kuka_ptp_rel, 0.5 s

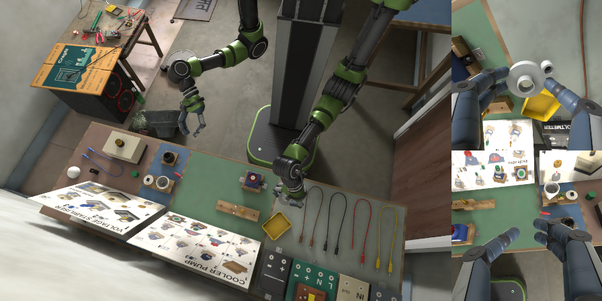R joints 37 -12 121 58 -98 50, 476 -330 1027, 71 0 -71, 0 -100 0, 20, tips 0 -19 146, 12 18 146, -12 18 147. L joints -19 16 73 -33 -81 -87, 585 95 864, 9 -16 -98, 38 92 -12, 48, tips 0 33 145, 12 -32 147, -12 -33 147. Torso joints 744. Base. Camera 840 57 1912, -34 -23 -91, -32 94 -12

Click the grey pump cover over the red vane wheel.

R: GRIP(19.8)
L: PTP_REL {A1 -0.47, A2 1.16, A3 1.73, A4 12.68, A5 -6.27, A6 29.50}
L: GRIP(33.2)
